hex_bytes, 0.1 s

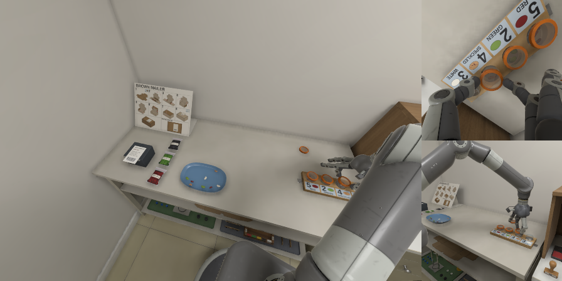R 676 694 381, -3 100 7, -50 -8 86, 48, tips 0 -37 176, 30 113 167, 0 34 178, -30 110 168. Base. Camera 764, 0 73 68, 100 0 0

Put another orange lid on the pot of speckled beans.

8027FA80E7F47F880DC7A800800800800800800800800800800800800800800800
